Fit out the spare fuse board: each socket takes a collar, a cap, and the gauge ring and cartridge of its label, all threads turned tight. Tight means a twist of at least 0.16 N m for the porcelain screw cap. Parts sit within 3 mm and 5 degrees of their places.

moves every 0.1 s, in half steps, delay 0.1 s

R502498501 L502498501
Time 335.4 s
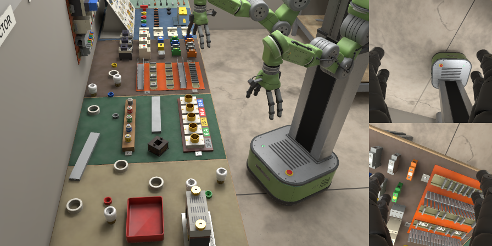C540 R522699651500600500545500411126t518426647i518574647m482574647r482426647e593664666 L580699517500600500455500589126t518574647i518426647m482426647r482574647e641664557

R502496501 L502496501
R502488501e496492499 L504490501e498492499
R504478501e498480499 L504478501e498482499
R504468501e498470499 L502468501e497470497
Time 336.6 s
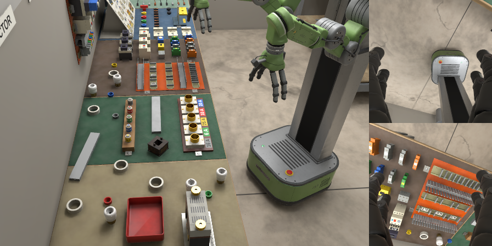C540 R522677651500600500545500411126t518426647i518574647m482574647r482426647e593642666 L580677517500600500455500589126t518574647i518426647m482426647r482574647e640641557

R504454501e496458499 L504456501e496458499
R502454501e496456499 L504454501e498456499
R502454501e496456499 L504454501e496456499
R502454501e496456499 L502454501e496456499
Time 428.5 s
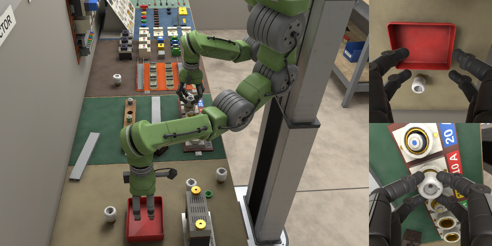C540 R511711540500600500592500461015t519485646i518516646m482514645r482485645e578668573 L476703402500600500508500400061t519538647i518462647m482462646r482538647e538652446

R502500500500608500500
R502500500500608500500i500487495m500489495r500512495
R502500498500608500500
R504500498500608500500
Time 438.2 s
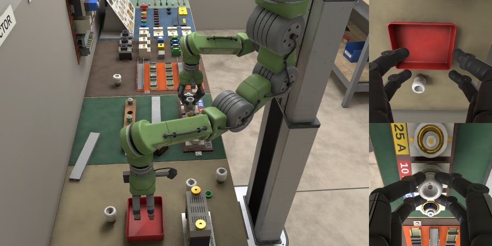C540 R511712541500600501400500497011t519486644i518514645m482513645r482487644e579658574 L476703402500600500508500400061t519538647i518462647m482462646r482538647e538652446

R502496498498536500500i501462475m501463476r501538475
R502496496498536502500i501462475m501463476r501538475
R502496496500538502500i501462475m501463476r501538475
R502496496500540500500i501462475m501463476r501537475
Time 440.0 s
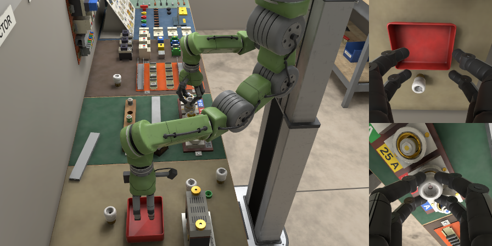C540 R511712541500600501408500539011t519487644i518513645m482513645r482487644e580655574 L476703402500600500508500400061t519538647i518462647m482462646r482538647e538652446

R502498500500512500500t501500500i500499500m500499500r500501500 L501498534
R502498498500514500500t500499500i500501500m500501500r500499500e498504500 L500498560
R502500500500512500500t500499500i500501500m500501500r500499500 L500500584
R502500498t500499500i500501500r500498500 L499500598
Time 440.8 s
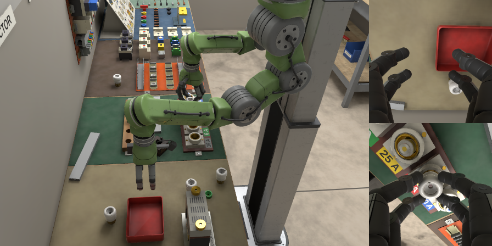C540 R511712541500600501406500534025t519480645i518520646m482520645r482481645e580656575 L475702433500600499508499400061t519538647i518462647m482462646r482538647e547656459

R500496500500390500500t500498501i500503501m500503501r500496501 L498500602
R500498502500388500500 L500500588e509500515
R500498502500390500500r500502500e500510498 L499500568e505496510
R502488500500418498500i500499500 L499500540
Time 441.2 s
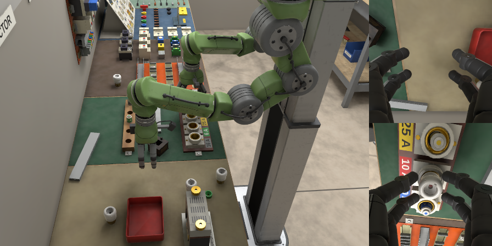C540 R511712540499600500411499455033t519476646i518525647m482524646r482475647e580659574 L475703453500600499508499400061t519538647i518462647m482462646r482538647e549657462

R502474500500462498500t500499500i500501500m500501500r500499500 L499498514
R486464505500484500500t500493500i500507500m500507500r500493500
R461460513500482500500t500487500i500512500m500512500r500488500
R434468521500476500500t500488500i500512500m500512500r500488500
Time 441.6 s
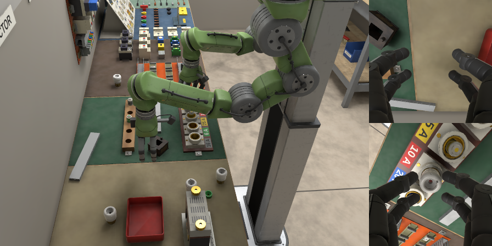C540 R509706541500600500429500430040t519472646i518528647m482528647r482472647e577658571 L474703457500600500508500400061t519538647i518462647m482462646r482538647e549657462

R414482528502474500500
R401494533502474500500
R399498533500474500500
R401498533500474500500
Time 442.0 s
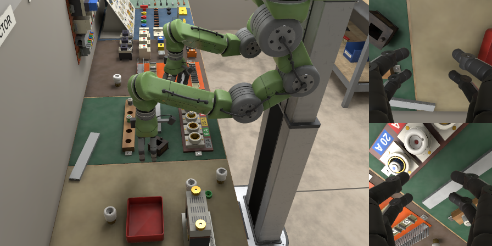C540 R490703547500600500444500417059t519463646i518537647m482537646r482463647e560660563 L474703456500600500508500400061t519538647i518462647m482462646r482538647e549657462

R403498533500472502500
R418500528500472502500
R438500522502474502500
R465498511502482502500
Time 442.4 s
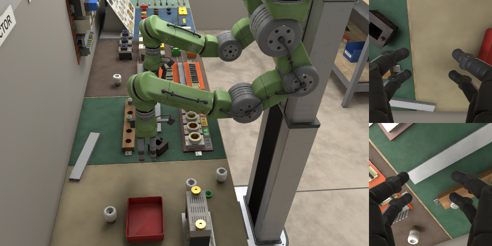C540 R470703554501600499462500408059t519462646i518538647m482537646r482462647e542661561 L474703457500600500508500400061t519538647i518462647m482462646r482538647e549657462

R488498505500492502500
R500498500500498502500
hold
hold
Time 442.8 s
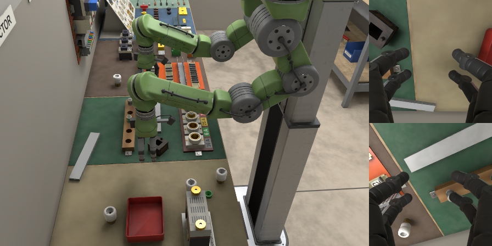C540 R467702555500600500468500405059t519462646i518538647m482537646r482462647e541661561 L474703457500600500508500400061t519538647i518462647m482462646r482538647e549657462

R502500500
hold
L502500500
L502500500
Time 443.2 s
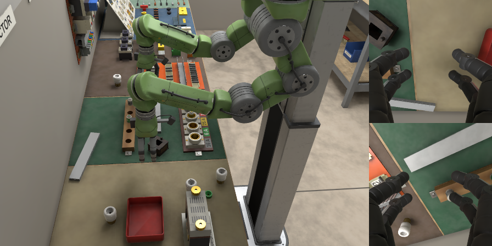C540 R467703555500600500467500405059t519462646i518538647m482537646r482462647e541661561 L474703457500600500508500400061t519538647i518462647m482462646r482538647e549657462

hold
hold
B499500500
B491497500
B477492500
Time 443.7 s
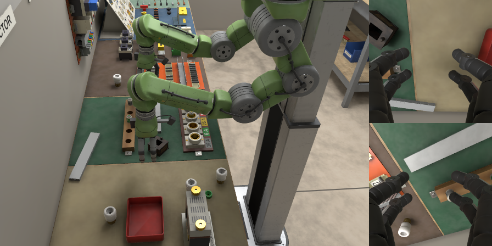C540 R467703555500600500467500405059t519462646i518538647m482537646r482462647e542661561 L475703457500600500508500400061t519538647i518462647m482462646r482538647e551657463

B463487501
B453484501
B446481500
B445481500
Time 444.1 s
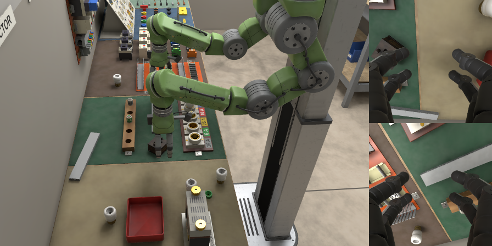C540 R487702563500600500468500405059t519462646i518538647m482537646r482462647e561661569 L494703465500600500508500400061t519538647i518462647m482462646r482538647e570657471

B450483501
B460486501
B473491500
B488496500
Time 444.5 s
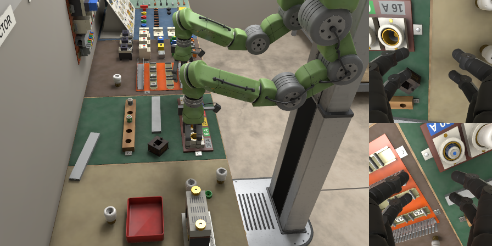C540 R505702571500600499468499405059t519462646i518538647m482537646r482462647e577661577 L513702473499600500508500400061t519538647i518462647m482462646r482538647e586657478

hold
hold
hold
hold
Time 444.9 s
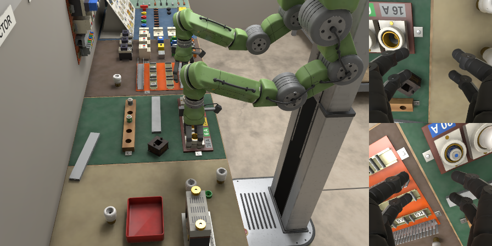C540 R503703570501600500468500405059t519462646i518538647m482537646r482462647e578661577 L511703472500600500508500400061t519538647i518462647m482462646r482538647e587657478

hold
L517506485500486502500t500498500i500502500m500501501r500498500 B500500500
L519522463500474500500t500493500i500507500m500507501r500493500
L527532438500468500500t500488500i500512500m500512500r500489500
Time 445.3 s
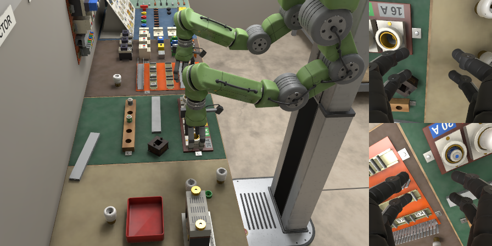C540 R505702571500600500468500405059t519462646i518538647m482537646r482462647e578661577 L514705469500600500517500402057t519536647i518464647m482464647r482536647e588658478

L534534418500468500500t500496499i500506499m500506499r500494499
L543528409500468500500t500499500i500501500r500498500
L547516405498468500500t500497500i500504500m500503500r500497500
L549510406498468500500t500494499i500506499m500506499r500494499
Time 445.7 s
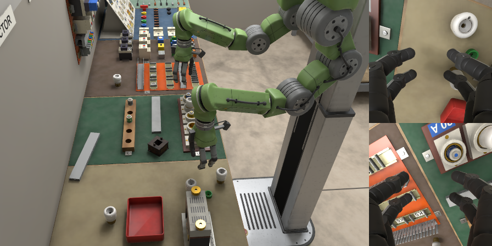C540 R504703570500600500468500405059t519462646i518538647m482537646r482462647e578661577 L522711450500600501541501409044t519530647i518470647m482471646r482529647e593662477

L545512411498468500500t500498500i500502500m500501500r500498500
L531524434498468500500t500498500i500503500m500502500r500497500
L517530463498470500500t500494499i500508498m500508498r500491498
L507522485498482498500t500498500i500503500m500502500r500497500
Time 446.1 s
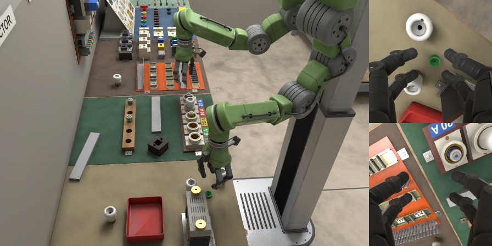C540 R504702571500600500468500405059t519462646i518538647m482537646r482462647e578661577 L529716436499600500561501421033t519525646i518476646m482475646r482524646e594664476

L502506496498494500500t500501501i500498501m500499501r500502501
Lt500503501r500505501
L504498502
Li500499500
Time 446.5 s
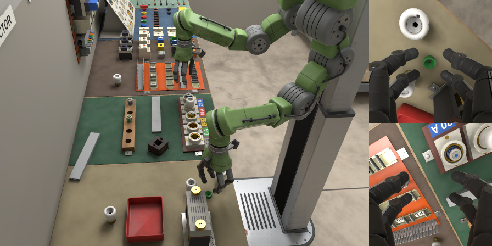C540 R504702571500600500468500405059t519462646i518538647m482537646r482462647e578661577 L529717435500600500563500422035t519525647i518474647m482475647r482525647e594664476

hold
R493504491500496500500t500505500i500494500m500495500r500506500 L500510500
R478510476500490502500t500511500i500489500m500489500r500511500 L498526500
R461516459500486504500t500512500i500488500m500488500r500512500 L496536500t500497499i500504499m500503499r500497499
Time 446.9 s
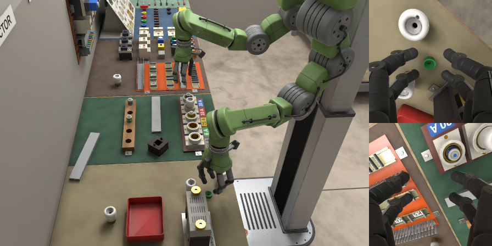C540 R502704568500600500471500404050t519467646i518533647m482534647r482467647e576662576 L529719435500600499563500422035t519526647i518474647m482475647r482526647e594665476

R444520440500486506500t500501500i500497500m500497500r500503500 L498536500t500493498i500509498m500509498r500492498
R433520429500484506500t500505499i500491498m500491498r500509498 L500532500500500500500t500495500i500505500m500505500r500496500
R430518424500484506500t500503500i500497500m500496500r500504500 L502522500t500497501i500504501m500504501r500497501
R428514422500484506500i500493499m500494499r500506499 L502512500t500497501i500502501m500502501r500498501
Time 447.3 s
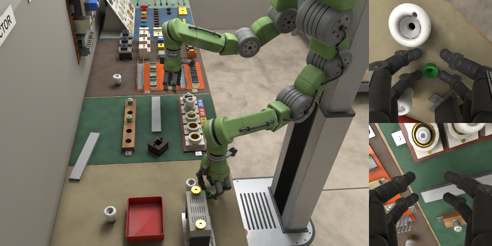C540 R488708554497600500482499402033t519474646i518524646m482524646r482476646e563663571 L528726435500600500563500422024t519520646i518480646m482480646r482521646e593667476

R428508422500484506500t500500501i500500501m500500501r500500501 Lt500499500i500501500m500501500r500499500
R428504422500484506500t500501500i500497500m500497500r500503500 Lt500495498i500507498m500507498r500493498
R428500420500484506500i500502501m500501501r500499501 Lt500492497i500512495m500513495r500488496
R428498422500486506500i500501500r500499500 L502488500500504500500t500490496i500516494m500517494r500484494
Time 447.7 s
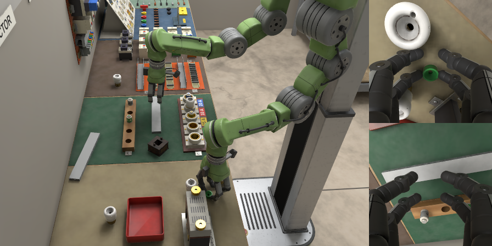C540 R472710537494600500494500400030t519476646i518522647m482522646r482478646e548658562 L528727435500600500563500422013t519515645i518487645m482482646r482519646e594668476

R428496422500486506500 L502470502500512500500i500511495
R437496431500484506500 L499448510500516500500t500506503i500491504m500500501r500498501
R452496448499484508500e468476477 L492426521500518500500m500499501e494468500
R470498470500488506500e475484480 L485430545500518500500
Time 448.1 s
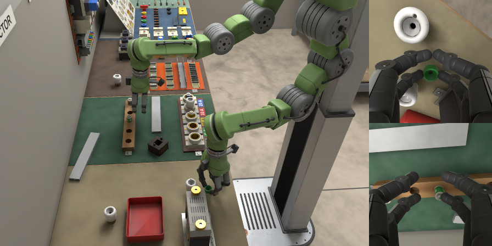C540 R458710522491600500505500400031t519476646i518524647m482523647r482476646e535649553 L527717437500600499554500416012t519515646i518487645m482481647r482520647e594664476

R489498489e487490491 L474456574500518500500r500497500
R500498500498498502500e496498500 L467482594500518500500r500497499
Re500502502 L466496602502518500500m500502499r500496499
L474500604502516500500m500503499
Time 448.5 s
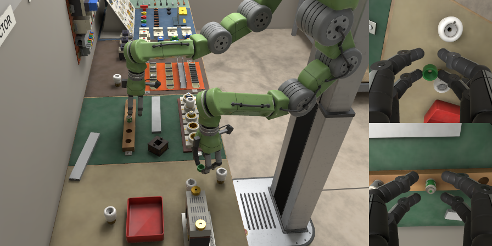C540 R456710520490600499508500400031t519476646i518524647m482523647r482476646e533648552 L520711455500600499542499409018t519517647i518483647m482480647r482519647e593662478

L484500603502516500500
L492498604502518500500m500504499
L500498606502518500500r500496499
L502500608502518500500
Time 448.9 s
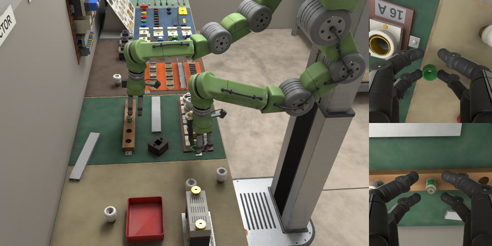C540 R456710520490599499508500400031t519476646i518524647m482523647r482476646e534648552 L518711477500600499531499405018t519517647i518483647m482481647r482518647e594662479

L502500608502518500500m500505499r500496498
L502500606502518500500
L502502604502518500500r500496498
L501506592502518500500m500506498
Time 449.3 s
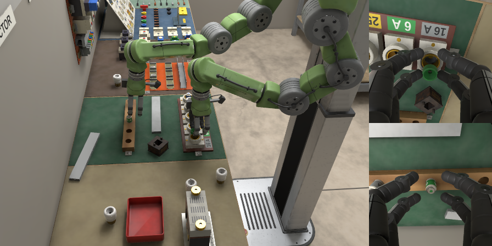C540 R456710520490599499508500400031t519476646i518524647m482523647r482476646e534648552 L518711499500600499517499402018t519517647i518483647m482481647r482518647e591663481

L503512568502518500500
L503512540502514500500r500495499
L503506516m500506498
L502500504
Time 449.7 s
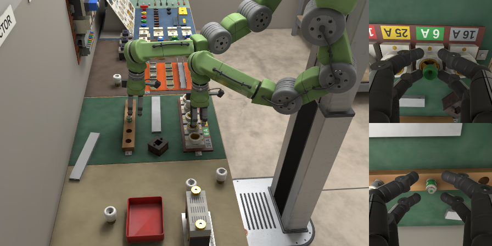C540 R456710520490599499508499400031t519476646i518524647m482523647r482476646e534648552 L518713509500600499508499400018t519517647i518483647m482482647r482519647e589664483

R502498500 Lm500506498
Lr500494498
Lm500506498
Lr500493498
R498512500 L502502500m500507498
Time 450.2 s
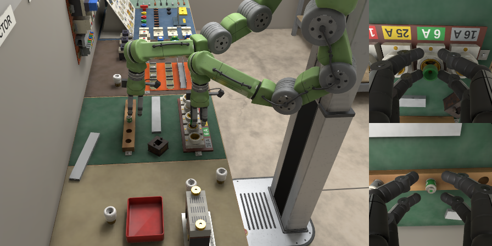C540 R456710520490599499508499400031t519476646i518524647m482523647r482476646e534648552 L518713509500600500508500400018t519517647i518483647m482482647r482519647e589664483

R494528500i500498500m500499500r500501500 L502506500
R494534500t500501500i500496499m500496499r500503499 L500508500r500493498
R496532500t500500501i500499500m500499500r500501500 L500508500
R498524500t500504500i500496500m500495500r500504500 L502506500r500492498
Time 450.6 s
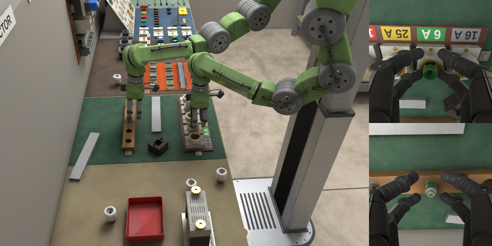C540 R455715520490600499508500400029t519477646i518521646m482522646r482478646e532647552 L518715509500600500508500400018t519517647i518483647m482482647r482519647e589665483

R500516502t500504500i500496500m500496500 L502504500t500502500i500498500m500506498r500494498
R502508502t500505500i500496500m500495500r500504500 L504504500t500507500i500493500m500500498r500500498
Rt500505500i500496500r500504500 Lt500508500i500491500m500497498r500503498
Rt500502499m500497499 Li500493500m500495498r500504498
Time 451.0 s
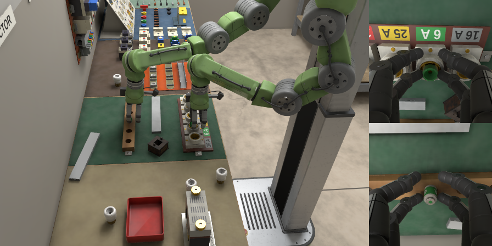C540 R454719520490599499508499400021t519481647i518518646m482518647r482481646e531647552 L518716509500600500508500400026t519521647i518479647m482481646r482519646e590666483

Rt500504498i500493497m500492497r500508497 Lt500503500m500495500r500505500
R502486500t500507497i500488495m500486495r500513495 Lm500495501r500505501
R504470500t500509497i500486495m500484494r500516494 L500496500t500501500i500499500m500496502
R512448499t500506498i500491497 L500484496r500503501
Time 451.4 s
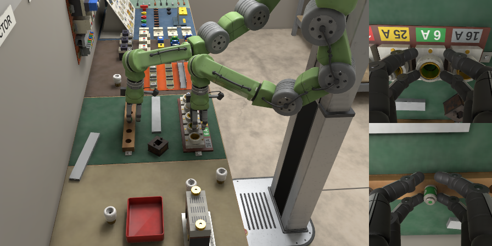C540 R454717520490599499508500400005t519488644i518509643m482516646r482483646e532647552 L518716509500600500508500400036t519526647i518474647m482476646r482524646e589665483

R528434496m500485494 L501470490
R557442490t500494503i500511505m500500501r500501501 L499466460
R585464487r500502501 L496470425
R602484484i500510504 L493482403
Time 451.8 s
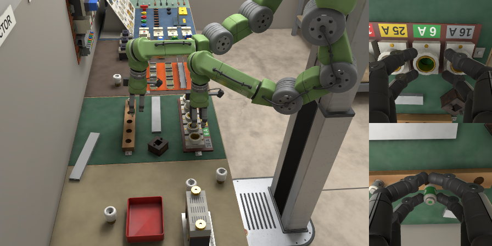C540 R462706519489599498508499400004t519488645i518508644m482517647r482482647e541652553 L517711503500600500508500400037t519526647i518474647m482474647r482526646e590663481

R608494480 L492494397
R608500482r500504499 L490500395
R606500482m500497499 L488500395
R606500482 L488498395
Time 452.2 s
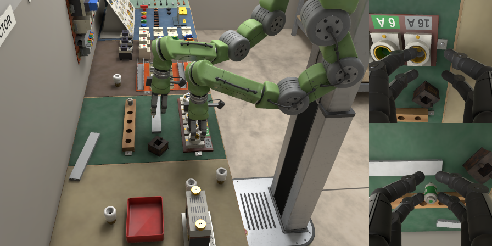C540 R485704515489599499508499400014t519485646i518515647m482518647r482483647e558659556 L515709481500600501508501400037t519526647i518474647m482474647r482526646e590662479

R608500482r500504499 L490498395
R608502484m500496499e537508511 L490500395e477484482
R606504484m500496498 L490500395
R587510487m500495498r500505498 L490500393
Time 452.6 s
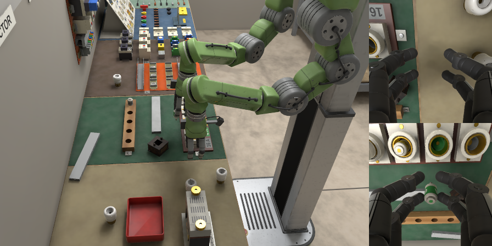C540 R507704511489599499508500400014t519485646i518515647m482518647r482483647e572663561 L512709458500600501508501400037t519526647i518474647m482474647r482526646e585659475

R561518491 L490500397
R533514494 L490498415
Rm500495498 L493498437
Rm500494498r500505498 L497498464
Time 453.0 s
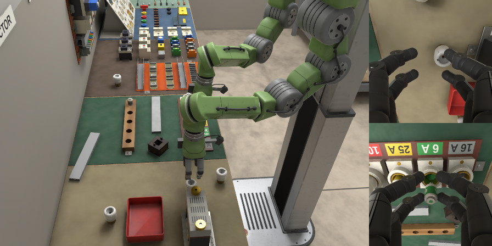C540 R518707509489599499508500400014t519485646i518515647m482517647r482483647e577664563 L510709438500600501508501400037t519526647i518474647m482474647r482526646e579658469

hold
Rr500506498
Rm500494498
Rm500493498 L502498502
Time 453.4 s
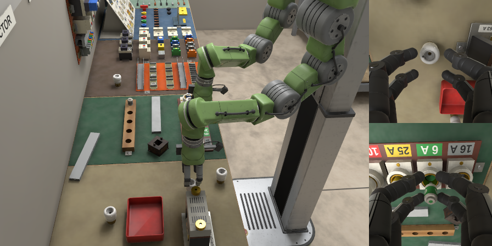C540 R518707509490599499508499400014t519485646i518515647m482517647r482483647e577664563 L510709435500600500508500400037t519526647i518474647m482474647r482526646e579658469

hold
hold
R502502502m500493498r500507498 L502508502
R500508502 L502524504
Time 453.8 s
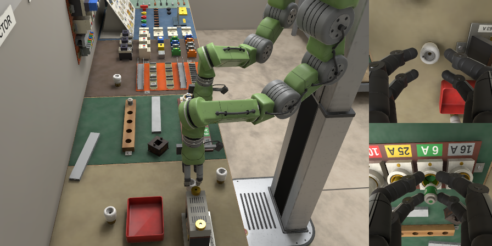C540 R518707509490599499508499400014t519485646i518515647m482517647r482483647e577664563 L510709435500600500508500400037t519526647i518474647m482474647r482526646e578658469

R500516502m500492498 L502532504
R500522502 L502532502t500499500i500501500m500501500
R502526504r500508498 L502526502t500493500i500506500m500506500r500494500
R502526502 L502518502t500488500i500512500m500512500r500489500
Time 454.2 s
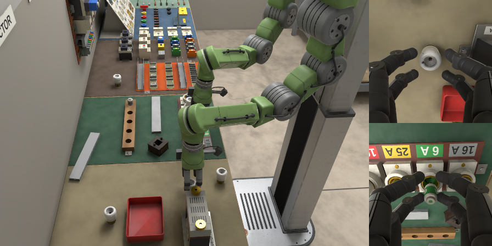C540 R517711509490599499508500400014t519485646i518515647m482517647r482483647e577666563 L510716435500600500508500400036t519526647i518474647m482474647r482526646e579661469

R502524502 L502508502t500487500i500512500m500512500r500488500
R502516502t500499500i500501500 Lt500494500i500511500m500511500r500489500
R502508502t500493500i500507500m500498497r500502497 Lt500500499i500500499m500500499r500495500
R502502502500502500500t500491500i500509500m500502497r500498497 Lt500495498i500506498m500506498r500496499
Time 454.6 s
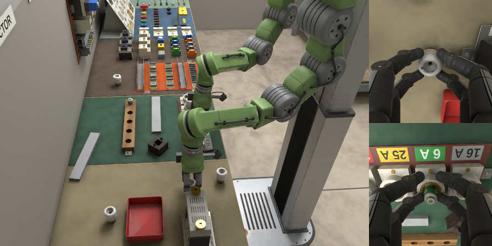C540 R517716509490600499508500400016t519484646i518516647m482517647r482483647e577667564 L510718435500600500508500400017t519516648i518483648m482483648r482516647e579661469

Rm500504498r500496498 L502500502t500490496i500511495m500512495r500490495
R502498500m500504499r500495499 Lt500487496i500516494m500517494r500486494
Rm500505501r500495501 L502486502500494500500t500490497i500513495m500514495r500489496
L502468502500486500500t499491497i500513495m500513495r500490496
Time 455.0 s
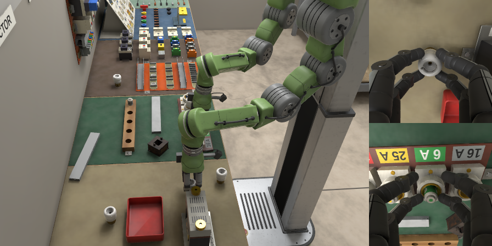C540 R517716509490600499507500400032t519476646i518524647m482521645r482479645e577667564 L510718435500600500508500400014t519514647i518484647m482484647r482515646e579661469

R502488502m500503502r500497502 L503444512500480500500
R502474502r500498501 L504422530500478500500m500513495
R489464511t500502500i500496499m500497500r500503500 L502424556500478500500t499490496i500514494m500514494r500488495
R470460524500500498500t500500501i500499500m500499500r500501500 L504448583500480500500t499489496i500516494m500516494r500487495
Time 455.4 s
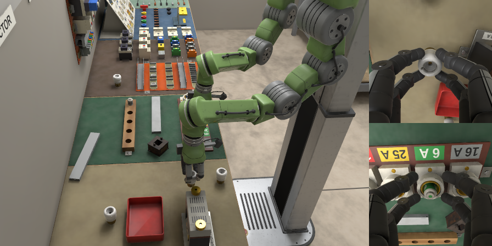C540 R517712509490600499507500400032t519476646i518524647m482524647r482476646e577665563 L510705439499600500523500403014t519514647i518484647m482484647r482515646e580657471

R447466536m500501500 L504472601500480500500t500488495i500517493m500517493r500485494
R426482546500500498500t500499500i500502500m500502500r500499500 L502488606500478500500
R416496554500500496500 L502496608502478498500m500517493
R414498554500500496500i500501500e444496494 L504500609502478498500t499488495e513504519
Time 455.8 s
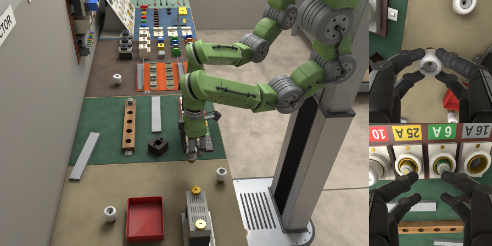C540 R504707517492600499507500400032t519476647i518523646m482524646r482477646e568662562 L511700460499600499538499407013t519514647i518485646m482485647r482515646e584658477

R414498554 L504500609502478500500e513500519
R415498556502500498500e468498500 L506500609502478500500e505506516
R416496554 L506498609502480500500
R414498554500500498500 L506498609502480500500
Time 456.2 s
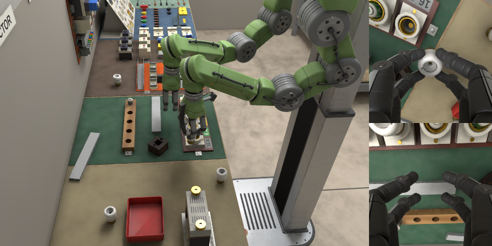C540 R485707529495600499508500400032t519476646i518524646m482524646r482476646e555660561 L511700483500600499552499415013t519514647i518485646m482485647r482515646e585659480

R414498554500500498500 L504498609502478500500
R414498554500500498500 L504498609502478500500e484498523
R414498554500500498500 L504500609502478500500
R416500552 L504500607502480500500
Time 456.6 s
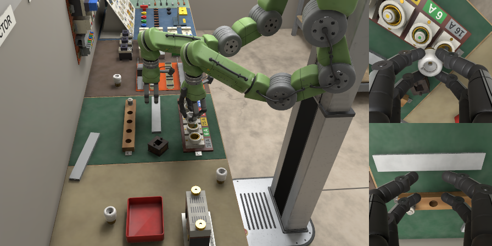C540 R466707540498600499508499400032t519476646i518524646m482524646r482476646e539653563 L512700506500600499565499424013t519514647i518485646m482485647r482515646e582660485

R433506543502500500500 L505498593502480500500
R452512530502500500500 L505498571502478500500
R475510516 L503498542502484500500
R492504505500500500500
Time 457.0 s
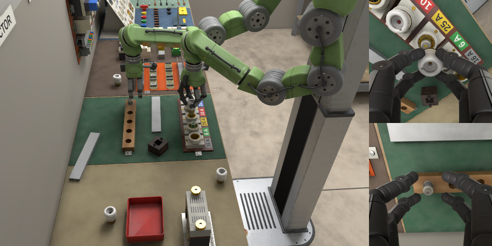C540 R453709549500600500508500400032t519476646i518524646m482524646r482476646e528647565 L512700524500600499576499435013t519514647i518485646m482485647r482515646e577661491

hold
hold
hold
L502498500
